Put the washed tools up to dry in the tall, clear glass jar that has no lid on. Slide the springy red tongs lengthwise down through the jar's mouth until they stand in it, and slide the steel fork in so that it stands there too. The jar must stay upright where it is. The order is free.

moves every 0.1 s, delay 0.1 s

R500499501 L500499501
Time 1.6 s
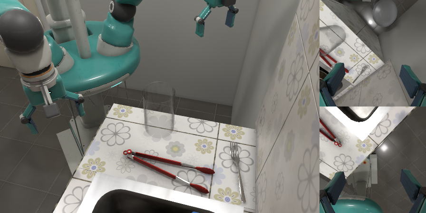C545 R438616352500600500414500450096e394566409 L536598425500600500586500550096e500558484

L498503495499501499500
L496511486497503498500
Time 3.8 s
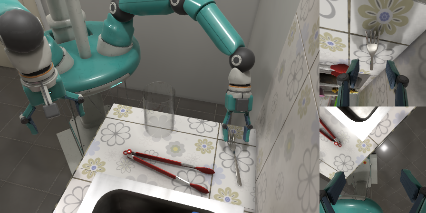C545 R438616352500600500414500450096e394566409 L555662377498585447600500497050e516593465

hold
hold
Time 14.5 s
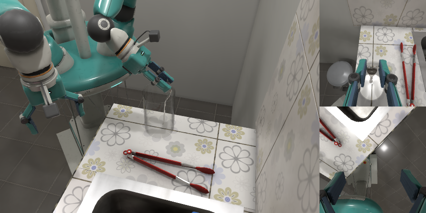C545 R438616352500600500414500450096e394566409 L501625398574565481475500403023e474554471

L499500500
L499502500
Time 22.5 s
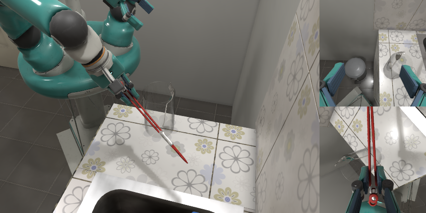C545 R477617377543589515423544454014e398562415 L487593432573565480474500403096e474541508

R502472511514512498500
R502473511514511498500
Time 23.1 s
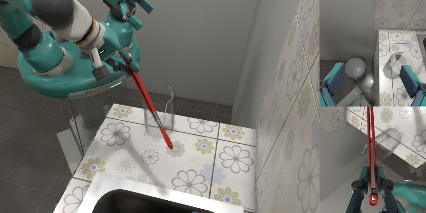C545 R478600384551580531417555492014e398561416 L487593432573565480474500403096e474541508

R503477511514510499500
R503478511514511499500
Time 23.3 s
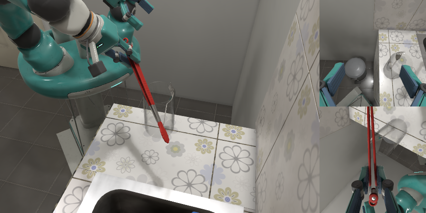C545 R479595386554577535417556505014e398561416 L487593432573565480474500403096e474541508

R504479511514511499500
R504480510514510500500
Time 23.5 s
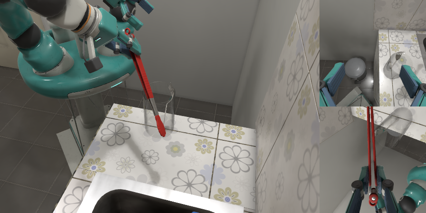C545 R480590388557572539418555518014e397561416 L487593432573565480474500403096e474541508

R504480510514510500500
R505481510515510500500
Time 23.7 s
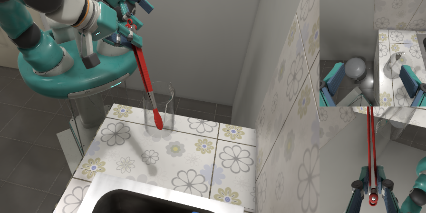C545 R481586391560568542420552531014e397560417 L487593432573565480474500403096e474541508

R505482510515510500500
R505483510514510500500
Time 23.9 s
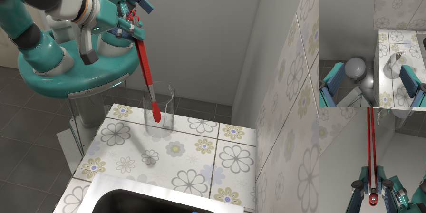C545 R482582393563563545423547543014e396560417 L487593432573565480474500403096e474541508

R505484510514510500500
R505486509515510501500
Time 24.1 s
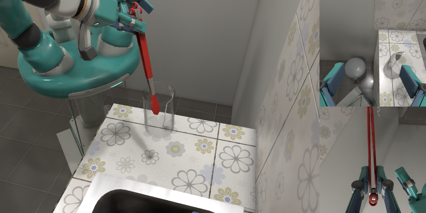C545 R483579395567558546427541554014e395559418 L487593432573565480474500403096e474541508

R505487509515510502500
R506489508514510502500
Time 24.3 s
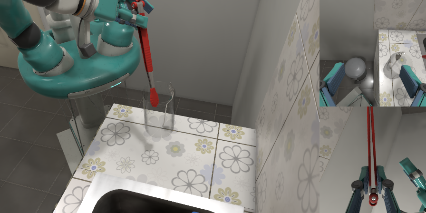C545 R485576397570553548431533564014e394558419 L487593432573565480474500403096e474541508

R506490508514510502500
R505491506514510502500
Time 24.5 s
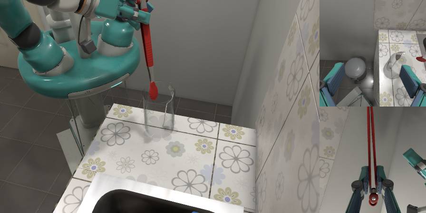C545 R486574398572550548435525572014e393557420 L487593432573565480474500403096e474541508

R505494505514509502500
R506497504513508502500
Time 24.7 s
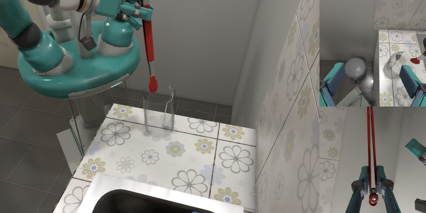C545 R487573400575545548441515579014e392556421 L487593432573565480474500403096e474541508

R505498502511507502500
R503499501507505502500
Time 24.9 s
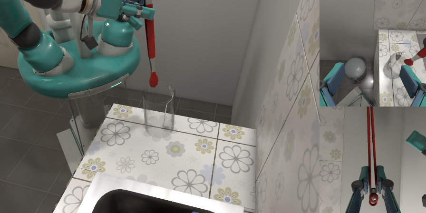C545 R489573400577542548445506584014e391555421 L487593432573565480474500403096e474541508

R502500501504504502500
R501499501502502501500
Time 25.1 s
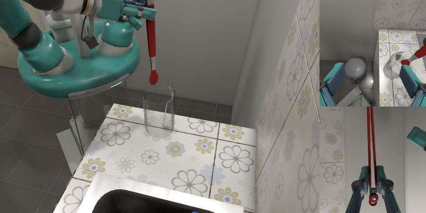C545 R489573400578541547448501586014e391555421 L487593432573565480474500403096e474541508

hold
hold
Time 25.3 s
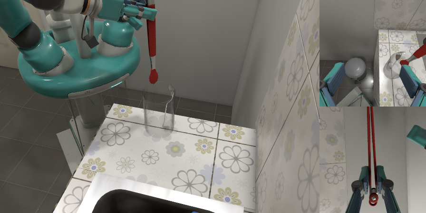C545 R490573401579541546449500586014e390555422 L487593432573565480474500403096e474541508

hold
R500507499
R500517499499500500500
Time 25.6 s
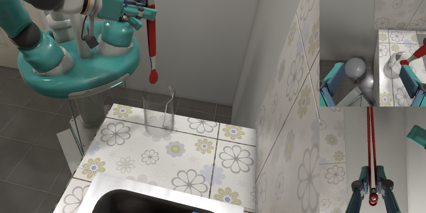C545 R490573400579541546449500586014e390555421 L487593432573565480474500403096e474541508

R500526499
R499533500499500500500
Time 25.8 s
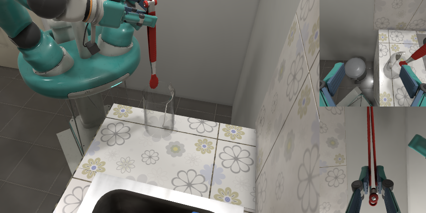C545 R490578400579541546449500586014e390555421 L487593432573565480474500403096e474541508

R499539501
R499542501
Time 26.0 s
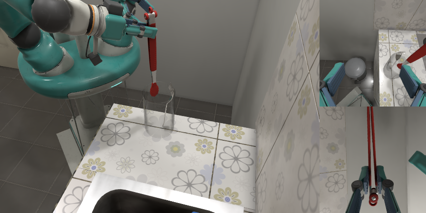C545 R490587400579541546449501586014e390555420 L487593432573565480474500403096e474541508

R500544500
R500542500
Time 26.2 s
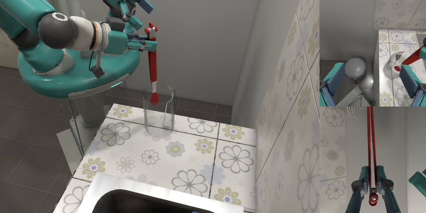C545 R490597400579541546449501586014e390556419 L487593432573565480474500403096e474541508

R499537501
R499529501
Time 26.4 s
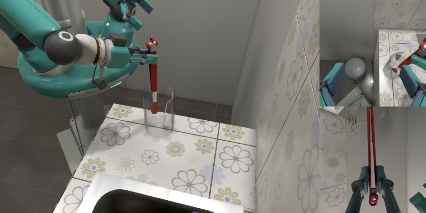C545 R490606400579541546449501586014e391558417 L487593432573565480474500403096e474541508

R499521501
R500513500
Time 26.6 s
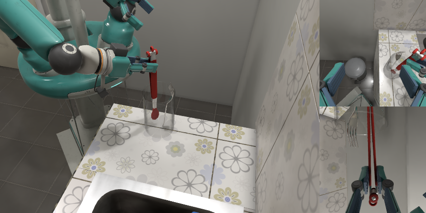C545 R490613400579541546449501586014e391560415 L487593432573565480474500403096e474541508

R500505500
hold
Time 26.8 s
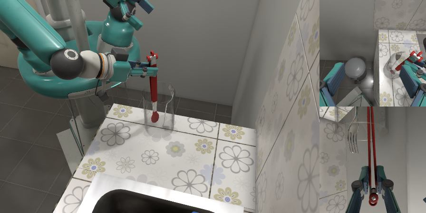C545 R490615400579542546449501586014e392561414 L487593432573565480474500403096e474541508

R499499501
hold
hold
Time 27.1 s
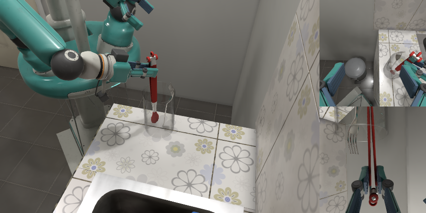C545 R490616400579542546449501586014e392561414 L487593432573565480474500403096e474541508

R500500501
R500502501
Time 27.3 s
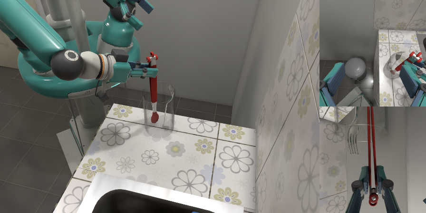C545 R490616400579542546449501586014e392561414 L487593432573565480474500403096e474541508

R500503501
R500503500
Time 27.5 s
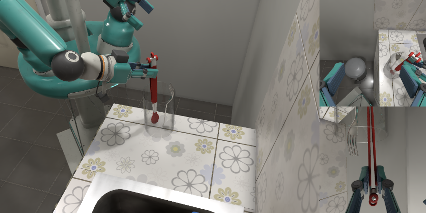C545 R490617400579542546449501586014e392561414 L487593432573565480474500403096e474541508

R500503500
R500503501
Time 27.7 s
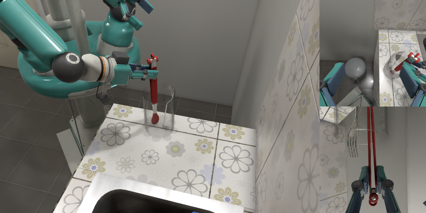C545 R490618400579542546449501586014e393562413 L487593432573565480474500403096e474541508

R499503501
R500498500
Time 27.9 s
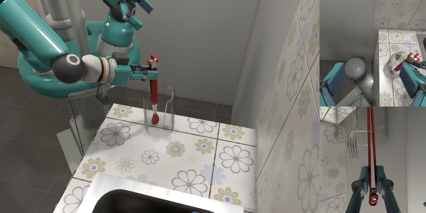C545 R490618400579541546449501586014e393562413 L487593432573565480474500403096e474541508

R500498500
hold
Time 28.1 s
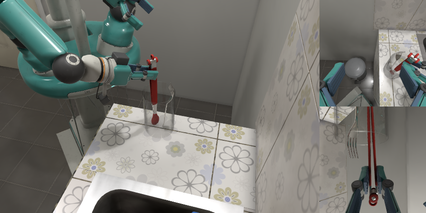C545 R490618400579542546449501586014e393562413 L487593432573565480474500403096e474541508

hold
hold
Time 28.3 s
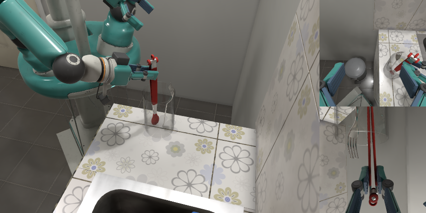C545 R490618400579542546449501586014e393562413 L487593432573565480474500403096e474541508

hold
R500499500500500500529
hold
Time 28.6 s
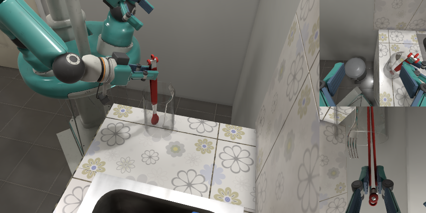C545 R490618400578542546449501586014e393562413 L487593432573565480474500403096e474541508

hold
hold
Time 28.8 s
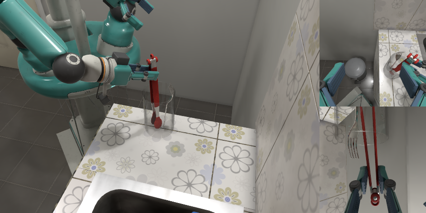C545 R490618400579542546449501586025e393562413 L487593432573565480474500403096e474541508

hold
hold
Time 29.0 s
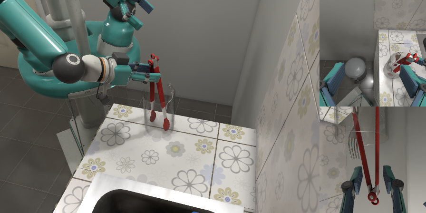C545 R490618400579542546449501586043e393562413 L487593432573565480474500403096e474541508

R499498500
R492493497
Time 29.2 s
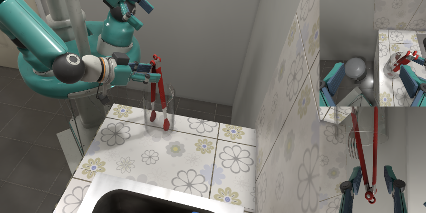C545 R490618400578542546449501586043e393562413 L487593432573565480474500403096e474541508

R484485492500500500508
R475477486
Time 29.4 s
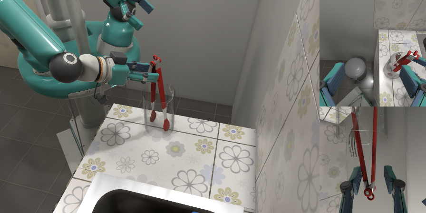C545 R488616399579542546449501586043e392561413 L487593432573565480474500403096e474541508

R468471482500500500540
R469470483500500500540
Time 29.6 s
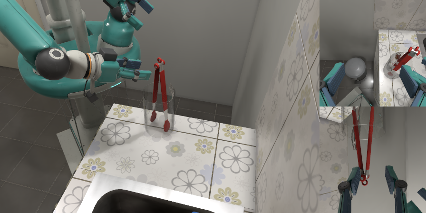C545 R481611395579542546450501586052e388560414 L487593432573565480474500403096e474541508

R475473486500499500538
R483479490500499500500
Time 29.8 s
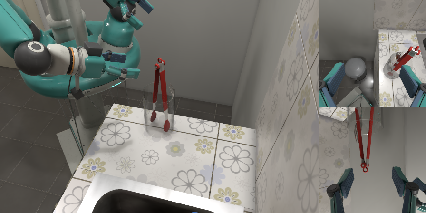C545 R475604392579542546449501586078e383558415 L487593432573565480474500403096e474541508

R488485493
R493491497
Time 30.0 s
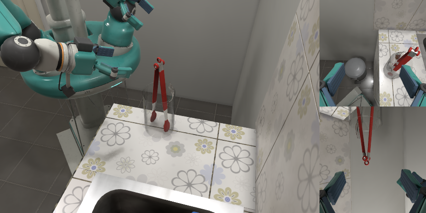C545 R471600389578542546449501586096e380557415 L487593432573565480474500403096e474541508

hold
hold
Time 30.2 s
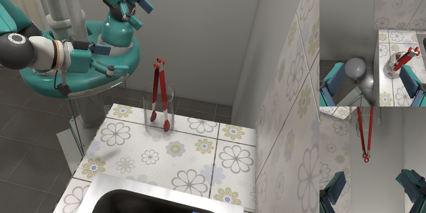C545 R470599389578542546449501586096e379557415 L487593432573565480474500403096e474541508

hold
hold
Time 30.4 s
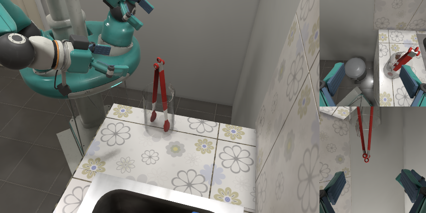C545 R470599389578542546449501586096e379557415 L487593432573565480474500403096e474541508

hold
hold
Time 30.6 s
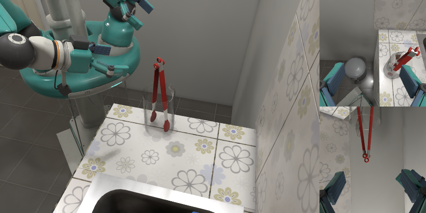C545 R470599389578542546449501586096e379557415 L487593432573565480474500403096e474541508

hold
hold
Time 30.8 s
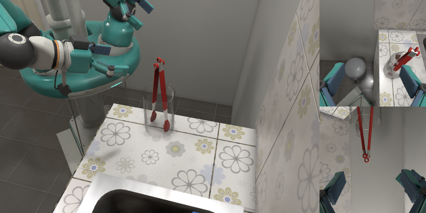C545 R470599389578542546449501586096e379557415 L487593432573565480474500403096e474541508

hold
hold
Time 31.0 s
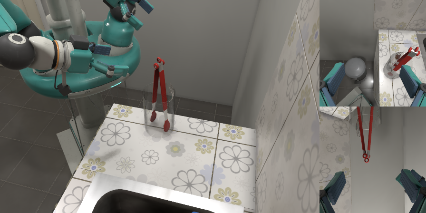C545 R470599389578542546449501586096e379557415 L487593432573565480474500403096e474541508

done
